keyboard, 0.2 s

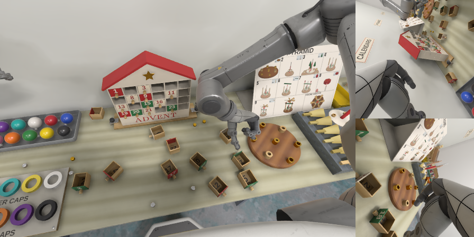R 235 526 300, 28 83 -48, 87 -1 50, 38, tips 12 13 134, 16 88 135, 7 47 80, -11 44 72. L -512 320 372, -19 78 60, -95 1 -31, 34, tips 13 -16 134, 16 -86 135, 7 -47 80, -11 -43 71. Base. Camera 659, 0 80 60, 100 0 0

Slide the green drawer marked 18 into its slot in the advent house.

R> f17 s3 e1 x1 L> a2 r1
